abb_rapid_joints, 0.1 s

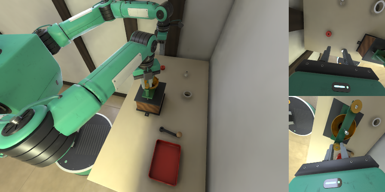R joints 108 10 -98 74 -72 90 -47, 643 22 1023, 0 0 -100, 94 34 0, 22. L joints 101 40 -94 69 97 -96 -158, 716 332 1000, -1 -1 -100, -13 -99 1, 42. Torso joints 550. Base. Camera 688 -379 1474, -9 60 -80, 100 7 -6
T_ROB_R: MoveAbsJ [107.6,10.0,-98.2,73.8,-72.3,89.8,-47.4], vmax, fine, tool0;
T_ROB_R: g_MoveTo 22.2;
T_ROB_L: MoveAbsJ [101.2,40.3,-94.1,69.4,97.2,-96.2,-158.1], vmax, fine, tool0;
T_ROB_L: g_MoveTo 41.7;
Set_torso [550.3];
Set_base [0.0,0.0,0.0];

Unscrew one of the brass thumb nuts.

T_ROB_R: MoveAbsJ [105.8,10.3,-95.4,73.7,-74.6,91.7,-76.6], vmax, fine, tool0;
T_ROB_R: g_MoveTo 0.0;
T_ROB_L: MoveAbsJ [101.2,40.2,-94.1,69.3,97.2,-96.2,-158.1], vmax, fine, tool0;
Set_base [0.1,-0.1,0.0];
